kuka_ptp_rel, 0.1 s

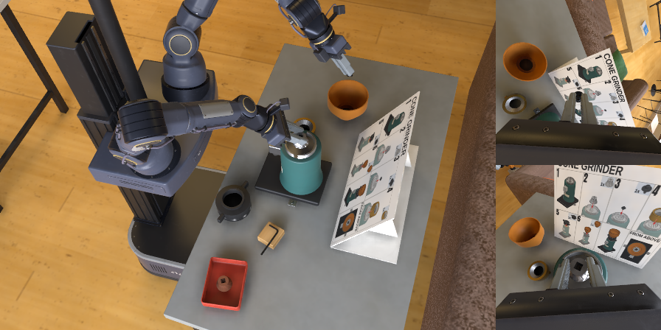R joints 6 27 34 122 78 -25 81, 492 -40 240, 63 31 -71, 44 -90 0, 30. L joints 16 28 44 92 120 -51 104, 585 142 335, 57 -6 -82, 68 -53 51, 9. Torso joints 538. Base. Camera 714 -918 1503, -22 50 -84, 96 28 -9

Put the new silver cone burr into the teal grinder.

R: PTP_REL {A1 0.09, A2 0.36, A3 0.01, A4 0.12, A5 -1.03, A6 -0.16, A7 0.88}
R: GRIP(0.0)
L: GRIP(0.0)
